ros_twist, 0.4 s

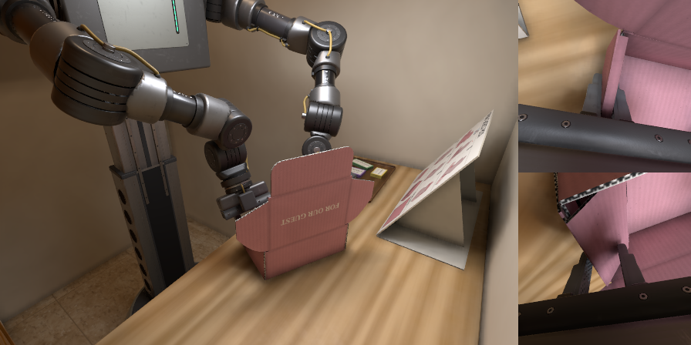R 521 -21 70, 49 -2 -87, 35 92 17, 36. L 596 164 29, 40 -15 -90, -35 -93 0, 9. Base. Camera 887 -366 488, -65 62 -45, 70 71 -3

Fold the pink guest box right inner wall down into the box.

right_twist: {linear: {x: -0.007, y: -0.017, z: -0.039}, angular: {x: -0.32, y: 0.13, z: 0.00}}
right_gripper: {position: 0.017}
left_twist: {linear: {x: 0.000, y: 0.001, z: -0.001}, angular: {x: 0.00, y: 0.00, z: 0.00}}
left_gripper: {position: 0.007}
cmd_vel: {linear: {x: 0.000, y: 0.000}, angular: {z: 0.000}}
